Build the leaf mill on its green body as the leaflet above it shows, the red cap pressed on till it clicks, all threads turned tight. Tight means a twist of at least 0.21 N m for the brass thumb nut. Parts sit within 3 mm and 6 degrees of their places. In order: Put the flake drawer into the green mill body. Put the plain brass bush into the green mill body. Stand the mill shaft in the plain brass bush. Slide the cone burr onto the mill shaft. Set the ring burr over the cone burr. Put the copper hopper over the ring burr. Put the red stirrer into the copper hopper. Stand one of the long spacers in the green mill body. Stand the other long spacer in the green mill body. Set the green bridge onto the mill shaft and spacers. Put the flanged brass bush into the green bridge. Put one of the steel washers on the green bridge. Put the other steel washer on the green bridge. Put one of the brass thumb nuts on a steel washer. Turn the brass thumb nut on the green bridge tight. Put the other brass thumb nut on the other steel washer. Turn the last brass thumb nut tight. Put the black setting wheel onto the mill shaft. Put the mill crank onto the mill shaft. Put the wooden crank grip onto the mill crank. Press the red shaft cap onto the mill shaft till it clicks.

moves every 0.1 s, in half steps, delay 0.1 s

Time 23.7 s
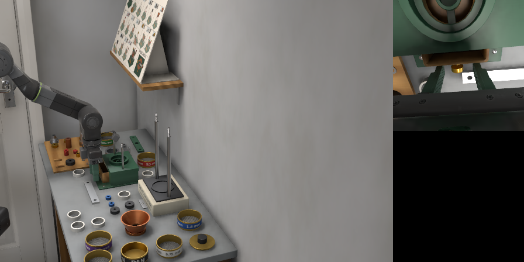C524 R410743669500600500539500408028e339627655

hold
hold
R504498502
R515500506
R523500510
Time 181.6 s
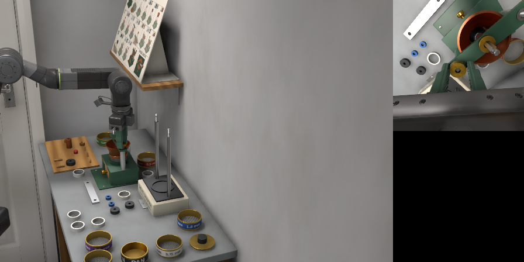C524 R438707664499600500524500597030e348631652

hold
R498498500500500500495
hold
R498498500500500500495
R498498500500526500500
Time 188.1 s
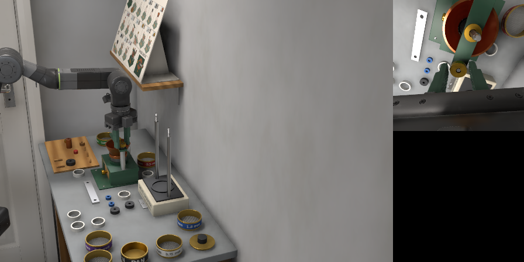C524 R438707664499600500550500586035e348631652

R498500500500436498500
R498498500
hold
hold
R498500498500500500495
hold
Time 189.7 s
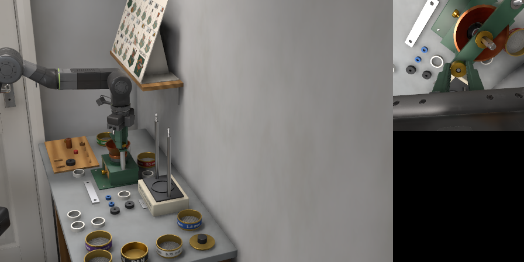C524 R438707664500600500556500583026e348631652

R498498500500610500500
R498498500500610500500
R498498500500610500500
R498498500500610500500
R498498500500610500500
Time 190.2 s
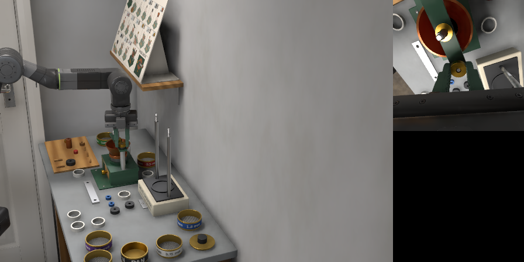C524 R438708664500600500600500502025e348631652

R498498500500610500500
R498498500500610500500
R498498500500610500500
R498498500500610500500
R498498500500610500500
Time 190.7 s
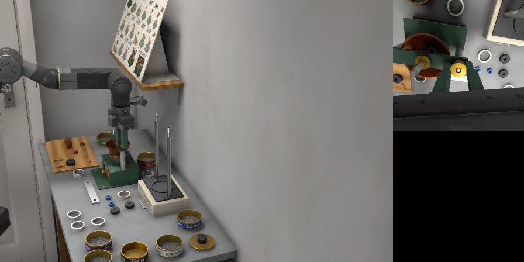C524 R438708664500600500542500409025e348631652

R498498500500610500500
R498498500500610500500
R498498500500610500500
R498498500500610500500
R498498500500610500500
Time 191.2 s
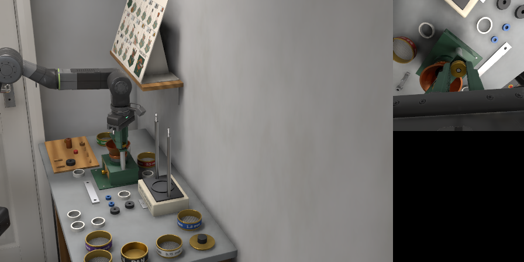C524 R438708664500600500442500419025e348631652

R498498500500610500500
R498498502500610500500
R498498502500612500500
R498498502500612500500
R498498500500610500500
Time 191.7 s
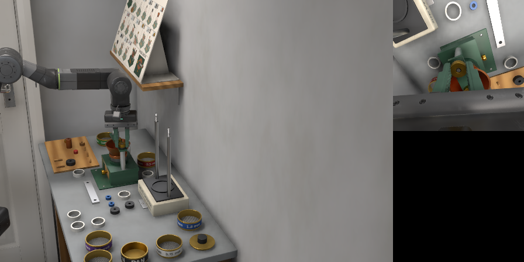C524 R438708664500600500401500512025e348631652

R498496500500610500500
R498496500500610500500
R498496502500602500500
R498496502500562500500
R498496502500522500500
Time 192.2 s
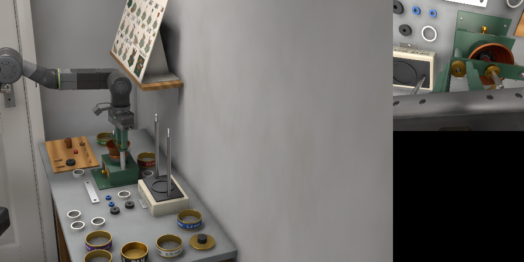C524 R438708664500600500447500585025e348631652

hold
hold
R498496500500498500510
hold
hold
hold
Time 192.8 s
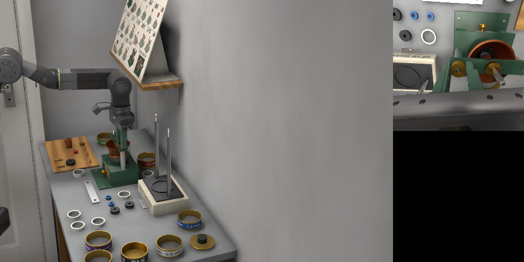C524 R438708664500600500449500586035e348631652

hold
R498500500
R498500500500492500500
R498500500500454500500
R498500500500412500500
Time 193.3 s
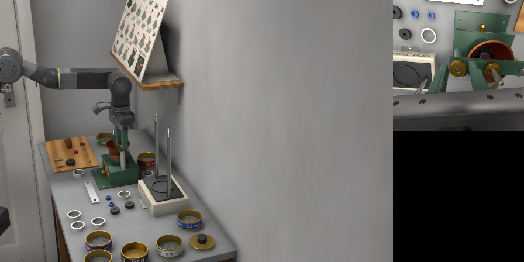C524 R438707664500600500442500582035e348631652

R498498500500392500500
R498498498500390500500
R498498498500390500500
R498498500500390500500
R498498500500390500500
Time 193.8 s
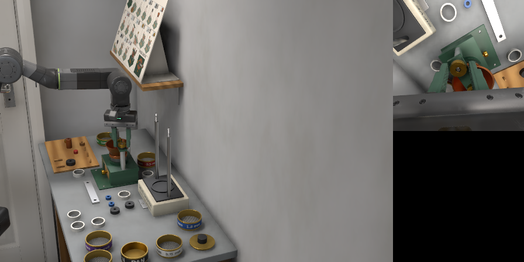C524 R438708664500600500400500494035e348631652

R498500500500390500500
R498500498500390500500
R498498498500390500500
R498498500500390500500
R498498500500390500500
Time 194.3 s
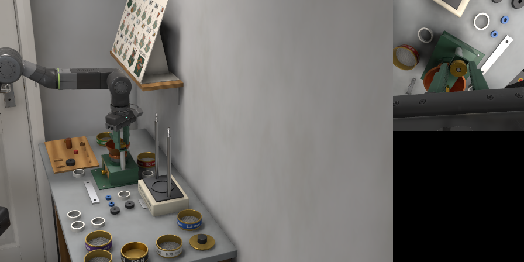C524 R438708664500600500456500410035e348631652

R498500500500390500500
R498498500500390500500
R498498500500390500500
R498498500500390500500
R498500498500390500500
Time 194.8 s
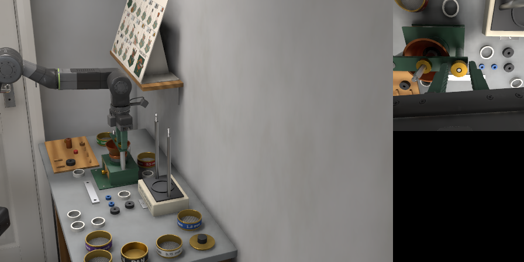C524 R438708664500600500565501424035e348631652

R498500498500390500500
R498498500500390498500
R498498500500390498500
R498498500500390500500
R498500500500390500500
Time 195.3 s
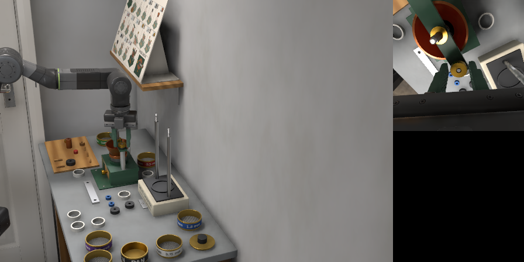C524 R438708664500600500598500520035e348631652

R498498500500390500500
R498498500500390500500
R498500500500390498500
R498498498500398498500
R498498498500438500500
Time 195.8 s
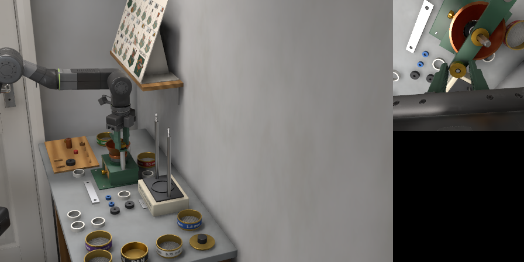C524 R438708664500600500542500591035e348631652

R500498500500478500500
hold
R498498500
R498500498500502500495
hold
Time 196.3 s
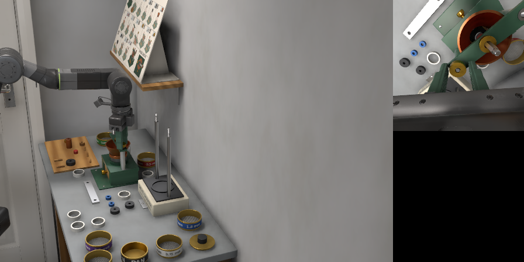C524 R438708664500600500524500597035e348631652

R498498500
hold
hold
R498498500500500500495
hold
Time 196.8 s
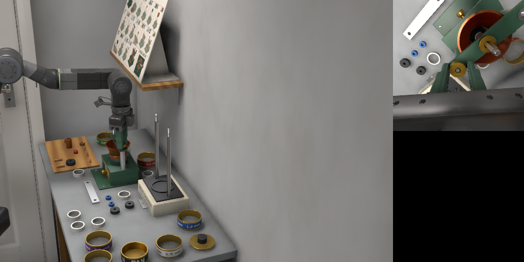C524 R438708664500600500524500597026e348631652

R498498500500500500495
hold
R498498500500500500495
R498498500500508500500
R498498500500546500500
R498498500500588500504
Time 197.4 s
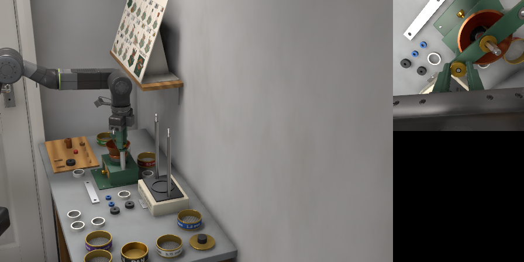C524 R438708664499600500532500595026e348631652

R498498500500606500500
R498498500500610498500
R498498502500610498500
R498498502500610500500
R498498502500610500500
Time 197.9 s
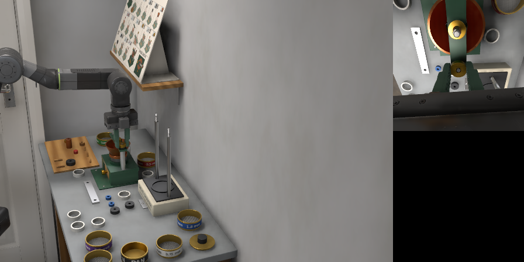C524 R438708664500600500597500523025e348631652

R498498500500610500500
R498498500500610500500
R498498500500610500500
R498498500500610500500
R498498500500610500500
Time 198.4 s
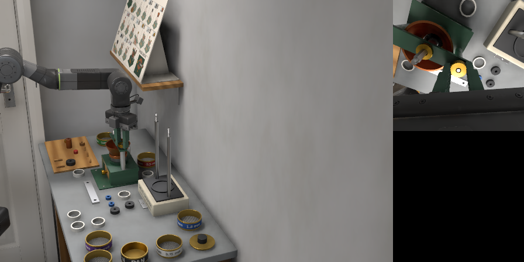C524 R438708664500600500575500434025e348631652

R498498502500610498500
R498498502500610498500
R498498500500610500500
R498498500500610500500
R498498500500610500500
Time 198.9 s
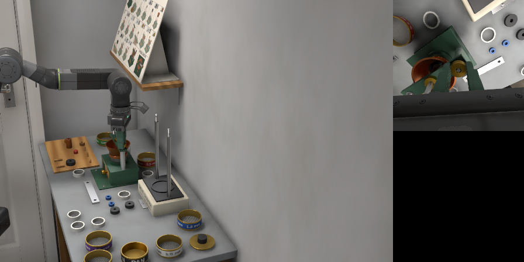C524 R438708664500600500480500402025e348631652

R498498500500610500500
R498498500500610500500
R498498500500610500500
R498498500500612500500
R498498500500612500500
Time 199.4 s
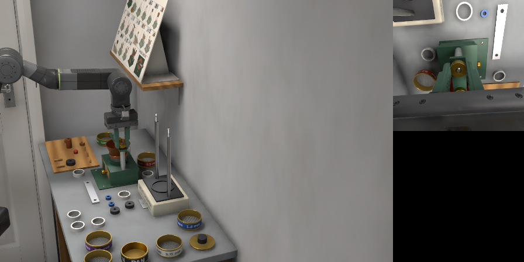C524 R438708664500600500402500480025e348631652

R498496500500610500500
R498496500500610500500
R498496500500610500500
R498496500500602500500
R498496500500562500500
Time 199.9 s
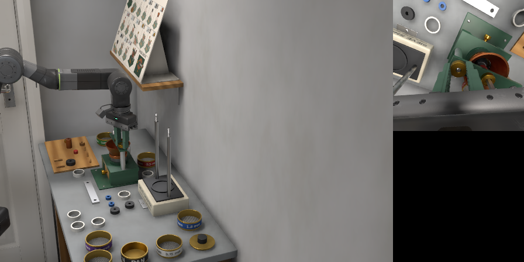C524 R438708664500600500434500575025e348631652

R498496500500522500500
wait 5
R498494500
hold
hold
R498494500500500500510
hold
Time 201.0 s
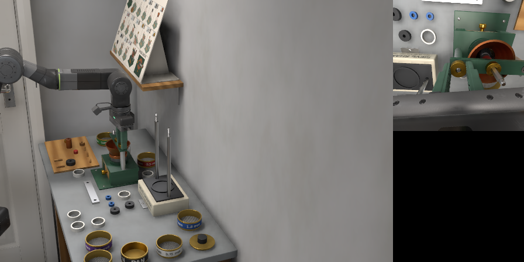C524 R438708664500600500449500586025e348631652

hold
hold
R498500500500474500500
R498500500500428500500
R498500500500398500500
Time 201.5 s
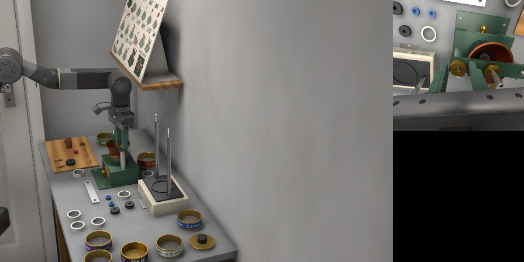C524 R438707664500600500429500570035e348631652

R498500500500390500500
R498498500500388500500
R498498498500388500500
R498498498500390500500
R498500500500390500500
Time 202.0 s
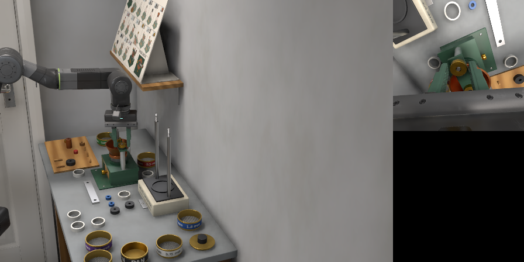C524 R438707664500600500404500472035e348631652

R498500500500388500500
R498498500500388500500
R498498498500388500500
R498498500500388500500
R498498500500388500500
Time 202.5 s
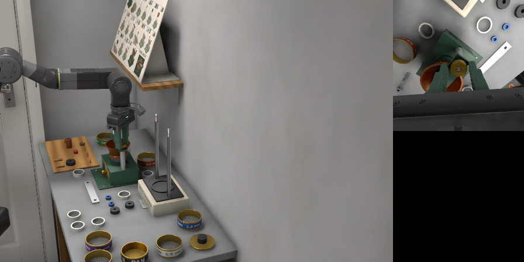C524 R438708664500600500479500402035e348631652

R498498500500390500500
R498500498500390500500
R498500498500388500500
R498498500500388500500
R498498500500388500500
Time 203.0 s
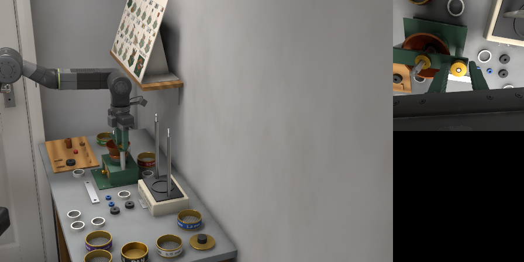C524 R438708664500600500576500435035e348631652

R498500500500388500500
R498500500500390500500
R498498500500390500500
R498498500500388500500
R498498500500414498500
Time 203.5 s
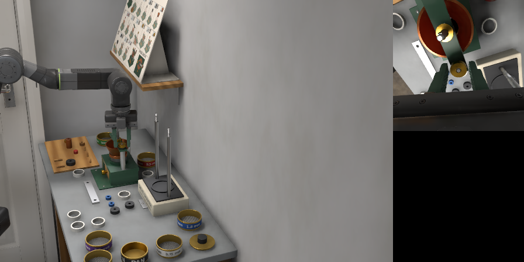C524 R438708664499600500597501525035e348631652

R498498500500460498500
R498498498500490500500
hold
hold
hold
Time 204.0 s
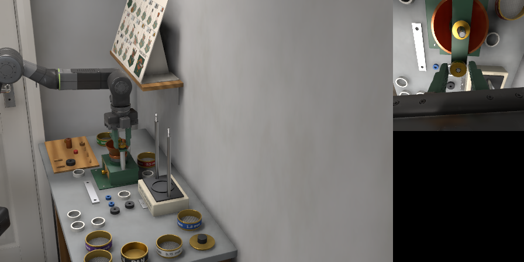C524 R438708664500600500586500551035e348631652

hold
R498500500
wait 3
R498498498500500500495
hold
hold
R498500500500500500495
hold
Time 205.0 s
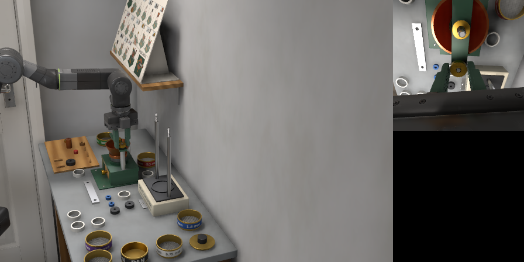C524 R438708664500600500586500551030e348631652

R498500500500500500495
hold
R498500500500500500495
R498500500500526500500
R498500500500570500504
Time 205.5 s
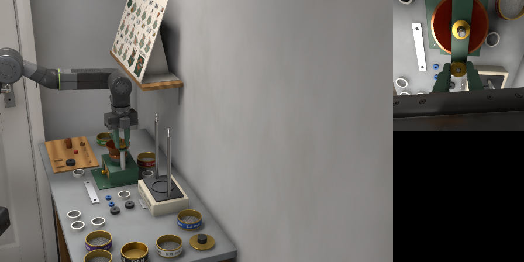C524 R438708664499600500587500549026e348631652

R498500500500600500500
R498500500500610500500
R498500500500612500500
R498498500500610500500
R498498500500610500500
